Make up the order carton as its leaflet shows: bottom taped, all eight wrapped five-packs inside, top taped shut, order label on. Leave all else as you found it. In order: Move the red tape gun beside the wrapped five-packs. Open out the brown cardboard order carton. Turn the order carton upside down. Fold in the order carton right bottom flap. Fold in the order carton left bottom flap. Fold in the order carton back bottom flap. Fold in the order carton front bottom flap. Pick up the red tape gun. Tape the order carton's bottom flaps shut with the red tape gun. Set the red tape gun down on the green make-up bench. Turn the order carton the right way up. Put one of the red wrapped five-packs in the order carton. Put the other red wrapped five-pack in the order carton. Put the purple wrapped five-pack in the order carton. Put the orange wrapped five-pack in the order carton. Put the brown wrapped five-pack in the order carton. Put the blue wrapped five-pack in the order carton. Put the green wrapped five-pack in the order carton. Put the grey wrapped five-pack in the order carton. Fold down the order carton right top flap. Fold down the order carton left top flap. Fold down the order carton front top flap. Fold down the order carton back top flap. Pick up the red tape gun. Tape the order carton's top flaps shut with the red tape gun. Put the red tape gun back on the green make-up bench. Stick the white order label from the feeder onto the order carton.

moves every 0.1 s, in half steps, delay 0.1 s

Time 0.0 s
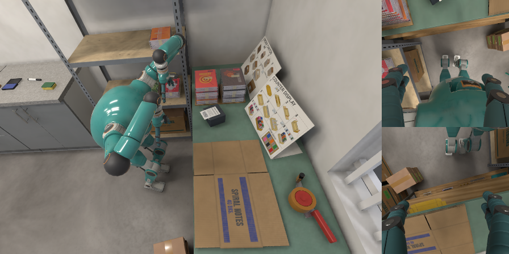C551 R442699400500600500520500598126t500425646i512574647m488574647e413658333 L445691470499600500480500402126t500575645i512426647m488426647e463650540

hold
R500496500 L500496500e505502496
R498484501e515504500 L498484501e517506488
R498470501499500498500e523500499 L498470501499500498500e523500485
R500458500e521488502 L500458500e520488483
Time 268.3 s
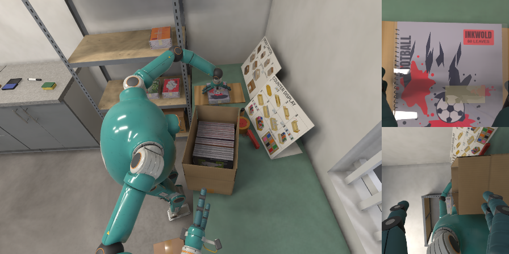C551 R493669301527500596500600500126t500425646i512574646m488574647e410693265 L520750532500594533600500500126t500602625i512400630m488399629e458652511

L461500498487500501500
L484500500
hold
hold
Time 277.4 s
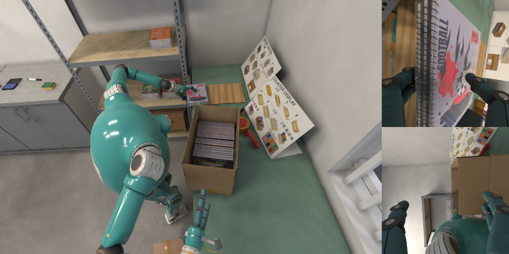C551 R493669301528500596500600500126t500425646i512574646m488574647e410694264 L475747524571566523567426506070t500543646i512456647m488456647e365679517

L504444500t500493499i500508499m500507499
L511438501t500492499i500509499m500508499
L516438499t500501500i500502500m500501500
L522438500t500503501
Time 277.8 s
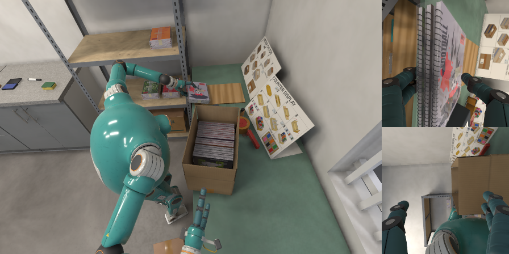C551 R493669301528500596500600500126t500425646i512574646m488574647e410694264 L477734525571566524567426506058t500536645i512460646m488461646e366671518

L530442503500500504500m500500501
L537452502498500517500i500503500e546474511
L541462502498500528500m500503500e567480513
L543470503498502532500i500505500
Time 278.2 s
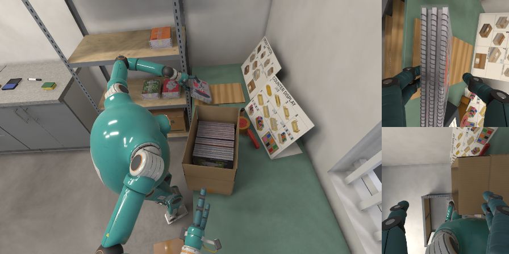C551 R493669301528500596500600500126t500425646i512574646m488574647e410694264 L483725525566572523572431506064t500540646i512459647m488459647e371667519

L542476500498502532500m500504500
L542480500497500530500i500505500m500504500
L542484500497500530500
L544488501498500532500
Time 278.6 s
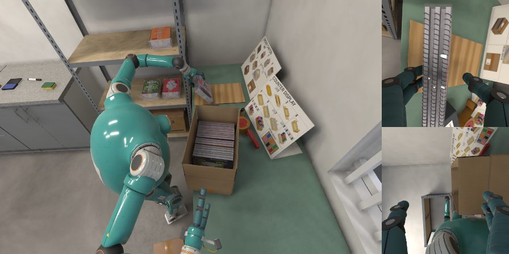C551 R493669301528500596500600500126t500425646i512574646m488574647e410694264 L492720526548585521586450507062t500540646i512461647m488461647e388667520

L538492501498500528500
L520496501499500515500m500502499
hold
Li500501500m500499500
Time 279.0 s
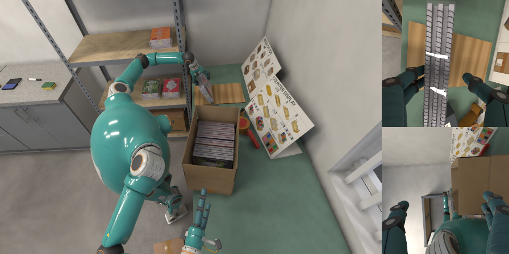C551 R494670301528500596500600500126t500425646i512574646m488574647e410694264 L498719526534592520593464507060t500540646i512463647m488463647e404666519

Lm500499500
Li500500499
Lt500492500i500501500
L500500500t500488500i500501500
Lt500488500i500501500
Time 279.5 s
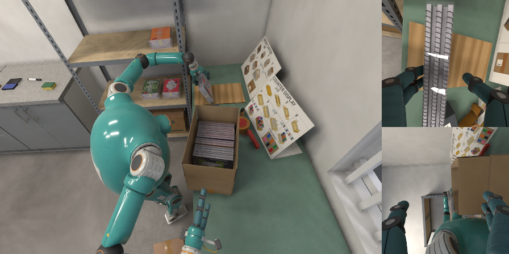C551 R493669301528500596500600500126t500425646i512574646m488574647e410694264 L498719526534592520593464507060t500539646i512462646m488461647e404666519

Lt500488500i500501500
Lt500498499i500502500m500502500
Lt500493497i500509499m500509499
Lt500485493i500517497m500517497
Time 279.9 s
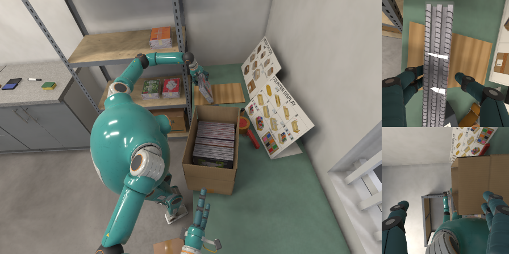C551 R493669301528500596500600500126t500425646i512574646m488574647e410694264 L498719526534592520593464507047t500525646i512462647m488461646e404666519

Lt500478491i500522495m500521496
Lt500483493i500516496
Lt500480492i500520495m500520495
hold
Lt500480492
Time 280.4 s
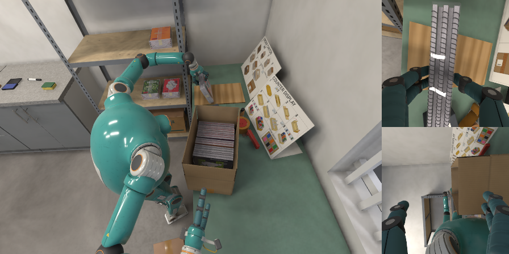C551 R493669301528500596500600500126t500425646i512574646m488574647e410694264 L498719526534592520593464507031t500519643i512471646m488471645e404666519

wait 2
L497480492500504500500
L494454484500508500500
L495416464502516501500
L496388440502522501500
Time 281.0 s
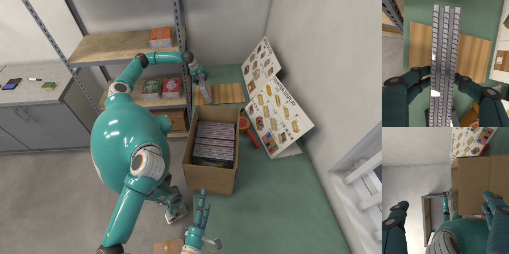C551 R493669301528500596500600500126t500425646i512574646m488574647e410694264 L497715525534592519593465505031t500519644i512471646m488471646e403665519

L497382428502524501500
L500388422502524501500
L503392421501524503500
L502390423501522503500t500478490i500518495m500518496
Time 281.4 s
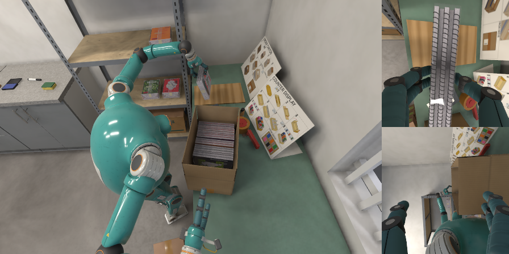C551 R493669301528500596500600500126t500425646i512574646m488574647e410694264 L497692510536592514593466488031t500519644i512471646m488471646e406655518

L500390422502522501500
L501390420502522501500
L501390420501524503500
L503392421501524503500
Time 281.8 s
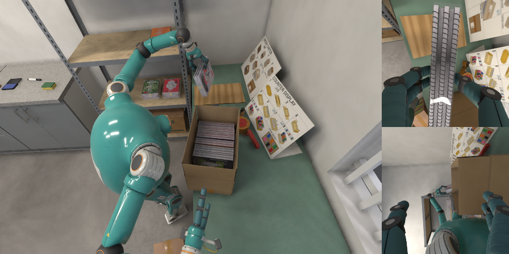C551 R493669301528500596500600500126t500425646i512574646m488574647e410694264 L498666491536593509590468471031t500519644i512471646m488470646e417642512

L502396419501524503500e535426459
L501402411501524503500e523412453
L501418398504528502500e525422448
L502438385504534502500e540446446
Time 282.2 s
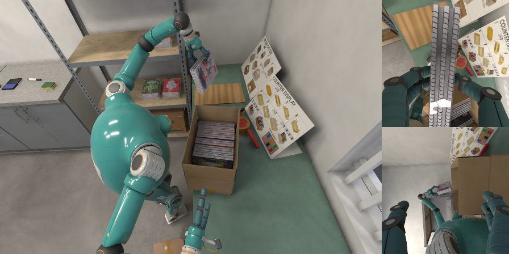C551 R493669301528500596500600500126t500425646i512574646m488574647e410694264 L499647476535594503585470457031t500519644i512471646m488470646e422629505

L504462377503538504500e544460446
L505480371503538504500e540464446
L503486370501538503500e540466441
L501490369501536503500e547476436
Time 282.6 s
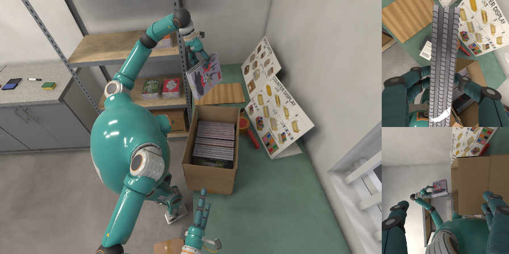C551 R494669301528500596500600500126t500425646i512574646m488574647e410694264 L500638449532595497571474434031t500519644i512471646m488470646e431619493

L503496370501528503500e549482431
L502500368501518503500e546482424
L501502369500514500500e542480418
L501502369500514500500
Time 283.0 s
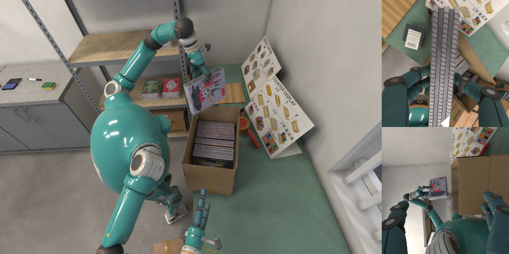C551 R493670301528500596500600500126t500425646i512574646m488574647e410694264 L501638421528596491556476421031t500519644i512471646m488470646e442614477

L500504371500514500500
L500506369500514500500
L500506371500514500500
L501506378499512502500
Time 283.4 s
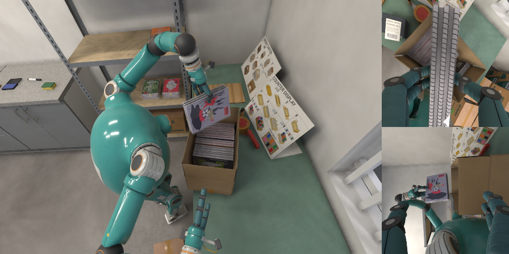C551 R493669301528500596500600500126t500425646i512574646m488574647e410694264 L501639392527596489547477415031t500519644i512471646m488470646e450611457

L499502406499510502500
L499500437500506500500
L500496473
hold
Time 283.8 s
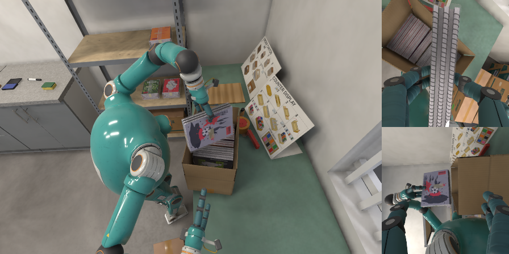C551 R493670301528500596500600500126t500425646i512574646m488574647e410694264 L502641370525596488541478412031t500519644i512471646m488470646e452611438

hold
L499496502
L498498499498502499500
L498508490500506500500
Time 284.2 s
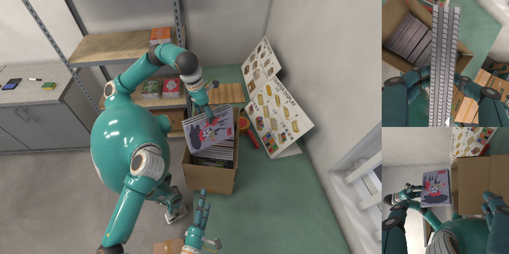C551 R493669301528500596500600500126t500425646i512574646m488574647e410694264 L502641370525596487541478412031t500519644i512471646m488470646e452611437

L499524479500514500500
L501546467504524502500
L500560460505534503500
L501562465510542503500
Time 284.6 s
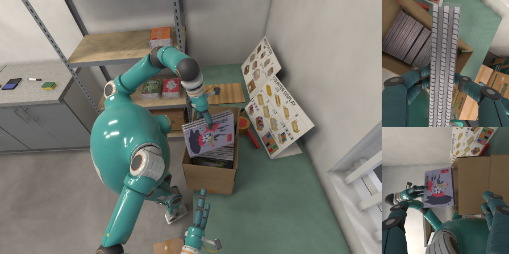C551 R493669301528500596500600500126t500425646i512574646m488574647e410694264 L502649364522597486529480406031t500519644i512471646m488470646e456616434

L502558477513548500500
L503554484516548499500
L503554486515546501500
L502562487511534501500
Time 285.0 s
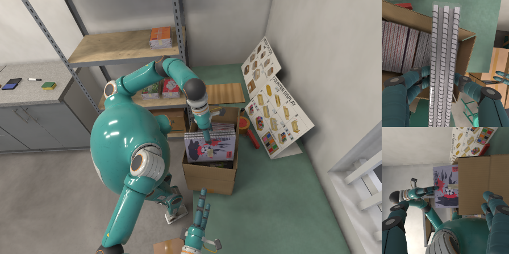C551 R493669301528500596500600500126t500425646i512574646m488574647e410694264 L502661359517598488499488401031t500519644i512471646m488470646e458622430

L502568492506520501500
L501574498503510499500
L500578500
L499578502500500500500
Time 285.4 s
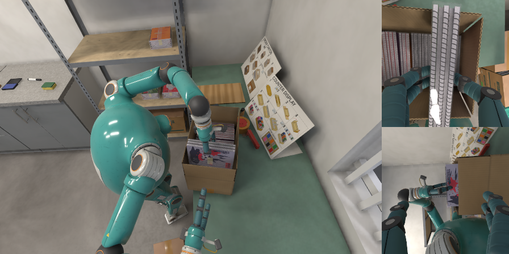C551 R493669301528500596500600500126t500425646i512574646m488574647e410694264 L503676357515599491481494402031t500519644i512471646m488470646e462630429

L498580499
L500586500
L500590500
L499572502
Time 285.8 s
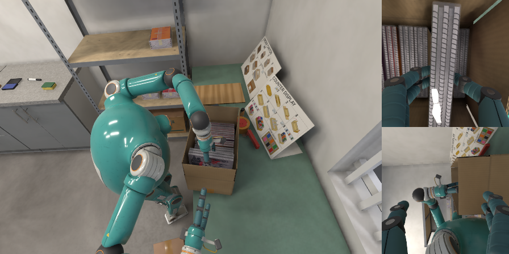C551 R493669301528500596500600500126t500425646i512574646m488574647e410694264 L503698358515599491480494402031t500519644i512471646m488470646e466641431

L497544501
L498518499
hold
hold
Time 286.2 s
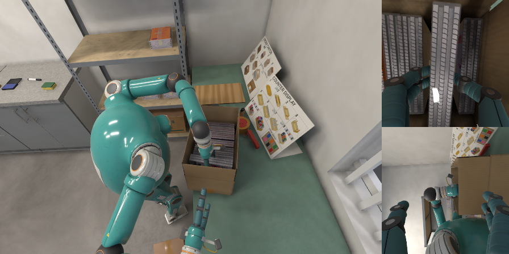C551 R493669301528500596500600500126t500425646i512574646m488574647e410694264 L503708357515599491480494402031t500519644i512471646m488470646e467645431

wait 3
L499498502
L499500502
L500502500
L500504500
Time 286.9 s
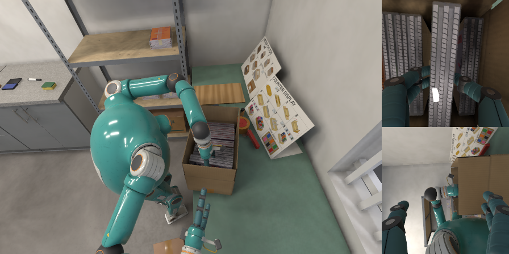C551 R493669301528500596500600500126t500425646i512574646m488574647e410694264 L503708358515599491481494402031t500519644i512471646m488470646e467645432

L500508500
L499508502
L498506499
L498506499
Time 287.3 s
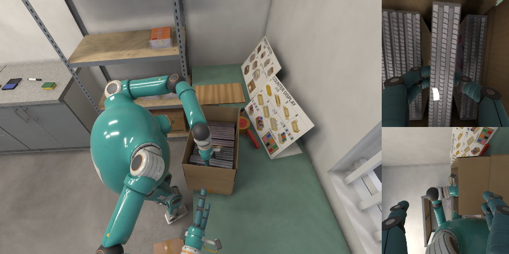C551 R493669301528500596500600500126t500425646i512574646m488574647e410694264 L503711358515599491480494402031t500519644i512471646m488470646e467646431

L500506500
L499506502
L499506502
L499510502t500478489i500518496m500519495
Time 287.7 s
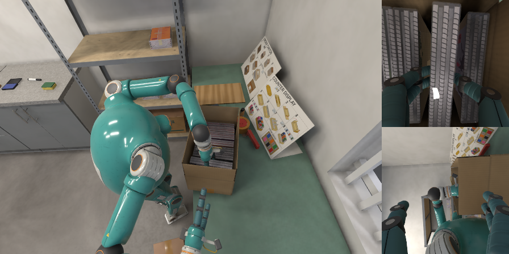C551 R493669301528500596500600500126t500425646i512574646m488574647e410694264 L502713357515599491480494402031t500519644i512471646m488471646e467647431

L501512503
L501496503
hold
hold
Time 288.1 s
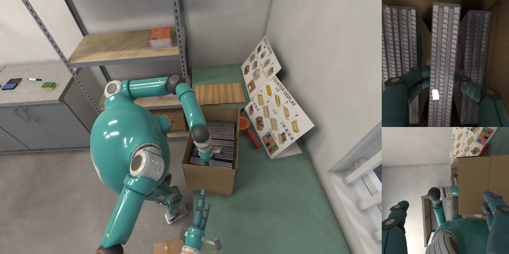C551 R493670301528500596500600500126t500425646i512574646m488574647e410694264 L502713357514599492480495402031t500519644i512471647m488471646e467647430

hold
hold
hold
L501502503t500484493i500513497m500513497
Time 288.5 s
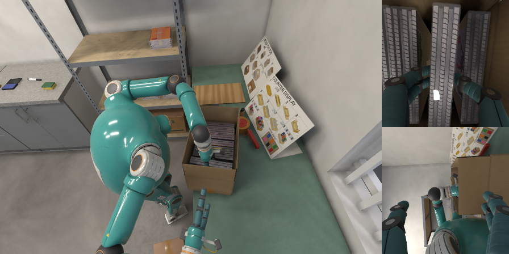C551 R493669301528500596500600500126t500425646i512574646m488574647e410694264 L502713357515599492481495402031t500519644i512471647m488471646e467647431

Lt500495498i500504499m500504499
Lt500501500i500499500m500499500
L501500503t500502500i500498500m500497500
L501498503i500497500
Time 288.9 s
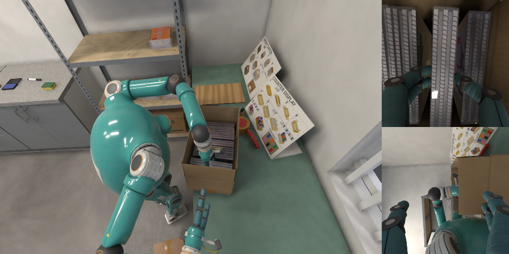C551 R493669301528500596500600500126t500425646i512574646m488574647e410694264 L502713357515599492481495402034t500521644i512470647m488471646e467647431

L502496501i500498500
L500486500i500499500
L500474500i500502500m500497500
L499458502i500503500m500499500
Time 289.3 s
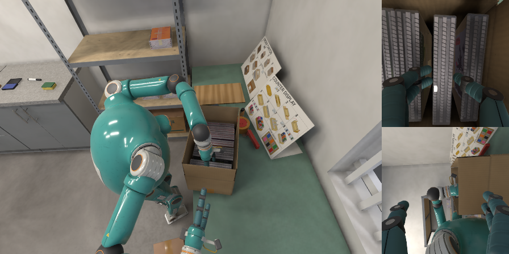C551 R493669301528500596500600500126t500425646i512574646m488574647e410694264 L503711358515599491481494402037t500522644i512468647m488469646e467647431

L498452499t500502500m500502500
L498468499t500506501m500504500
L498488499t500507501m500503500
L500498500
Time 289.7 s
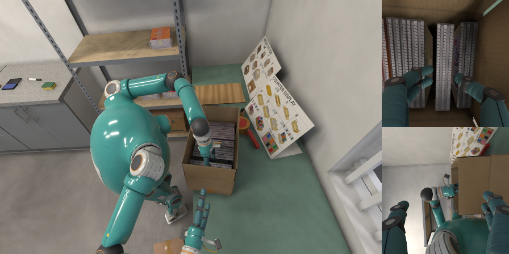C551 R493669301528500596500600500126t500425646i512574646m488574647e410694264 L502703358515599491481494402039t500526645i512471647m488471646e466642431

hold
hold
Lt500501501
Lt500504501i500498500m500498500
L499486502500496500500t500512500i500489499m500489500
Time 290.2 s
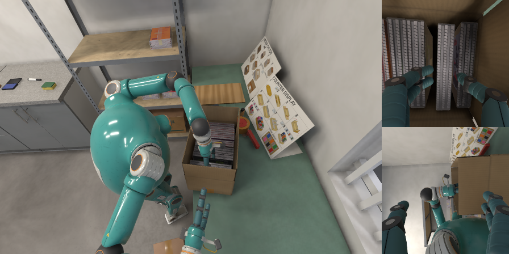C551 R493669301528500596500600500126t500425646i512574646m488574647e410694264 L503703358515599491481494402042t500530646i512471647m488471646e466642431

L501464503497490501500t500519500i500481500m500481500
L500430504495480502500t500525500i500475500m500475500
L500402509492470503500t500525500i500475500m500472500
L499388520490464502500t500529500i500472500m500472500
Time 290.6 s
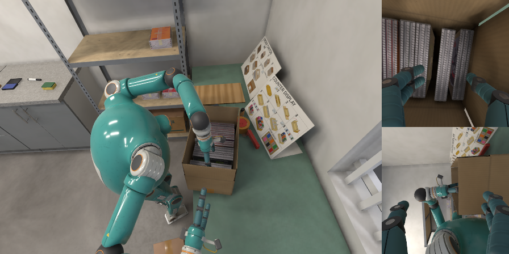C551 R493669301528500596500600500126t500425646i512574646m488574647e410694264 L503692358515598490491491401083t500551646i512451647m488451647e465638432

L499390535489462504500t500528495i500471495m500472495
L498412564492466503500t500525491i500471489m500473489
L499442593494474504500t500519489i500481489
L500464614495478502500
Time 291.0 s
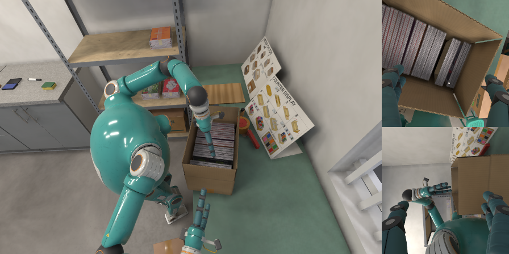C551 R493669301528500596500600500126t500425646i512574646m488574647e410694264 L502670372516598487520484403126t500585639i512414640m488415640e461626445

L499478620495480502500m500495496
L499482620495480502500t500503498
L499484620495480502500t500500499m500499499
L499484620495482502500
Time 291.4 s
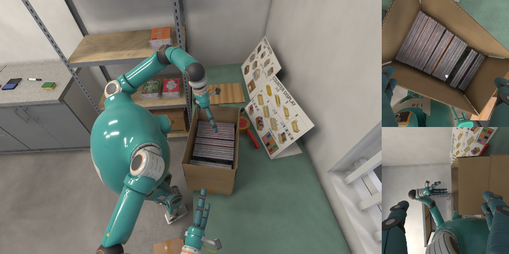C551 R493669301528500596500600500126t500425646i512574646m488574647e410694264 L502666395517597485533480408126t500592635i512410636m488410636e457626463

L499484620496482503500
L499482620496480503500
L499482620495480502500
L500484618495480502500
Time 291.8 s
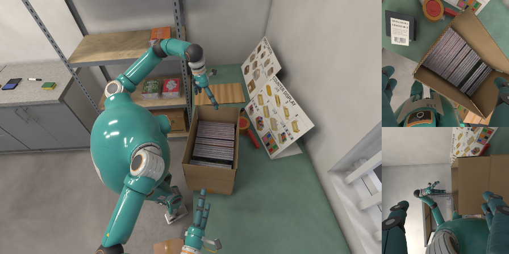C551 R493669301528500596500600500126t500425646i512574646m488574647e410694264 L502662424519597484548477415126t500591634i512410636m488410636e444629487

L500484614496482503500
L500486591497486501500
L499492562497490501500
L500496531
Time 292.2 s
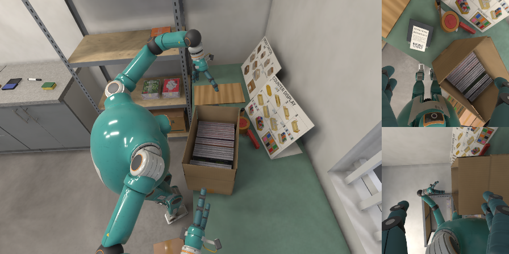C551 R493669301528500596500600500126t500425646i512574646m488574647e410694264 L501659443520597483556475421126t500591634i512410636m488410636e437630495

L500498509502498501500
L500500500
hold
hold
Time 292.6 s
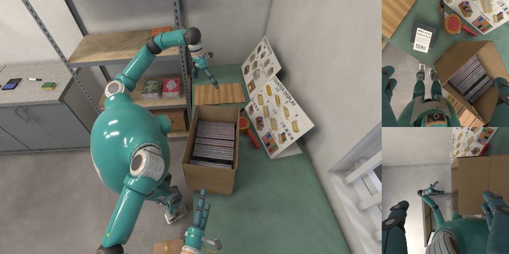C551 R493669301528500596500600500126t500425646i512574646m488574647e410694264 L501659445519597484558475422126t500591634i512410636m488410636e435630497

hold
hold
L501500498
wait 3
B500502495
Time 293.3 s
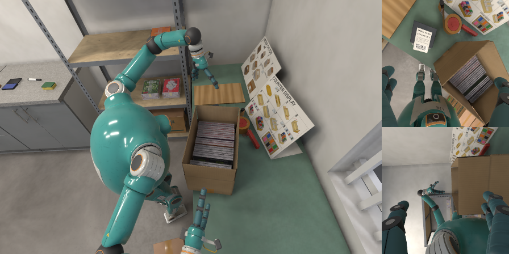C551 R493669301528500596500600500126t500425646i512574646m488574647e410694264 L501659445519597484558476422126t500591634i512410636m488410636e436630496

B500505486
B500510474
L499500502 B500514463
B500518453
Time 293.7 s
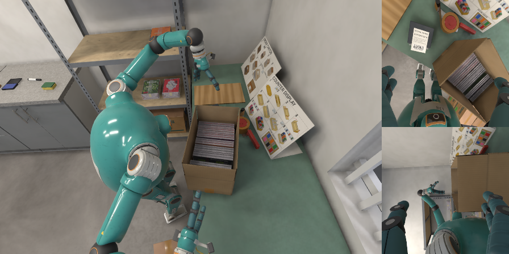C551 R487670299533500594500600500126t500425646i512574646m488574647e404694266 L503659442518597483553476419126t500591634i512410636m488410636e439630497

B501522443
B501525436
B501527430
B502528426
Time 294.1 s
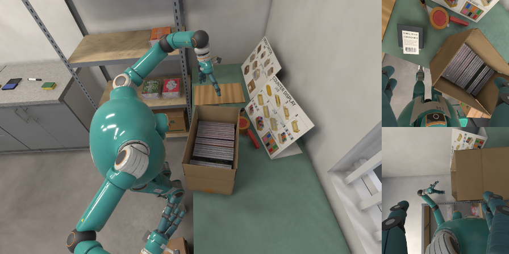C551 R466669296549500587500600500126t500425646i512574646m488574647e380694277 L508659434515597480538476411126t500591634i512410636m488410636e453630499

B502529423
L502500500 B502529422
B502529423
B502528427
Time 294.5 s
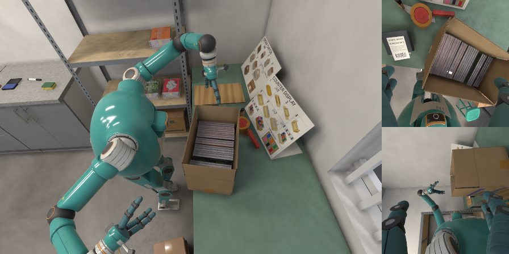C551 R439669297568500573500600500126t500425646i512574646m488574647e351694298 L511659422510597477517476404126t500591634i512410636m488410636e473630497

B501526432
B501523438
B501520446
B500517456
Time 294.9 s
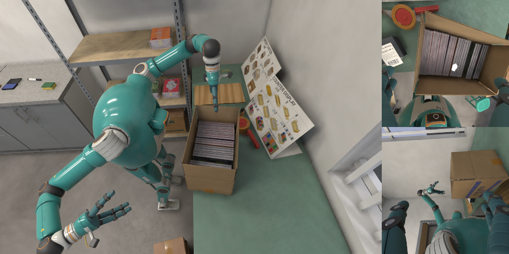C551 R416669303581500558500600500126t500425646i512574646m488574647e329694323 L512659411505597475497476403126t500591634i512410636m488410636e490630492

B500513467
B500508478
B500504489
hold
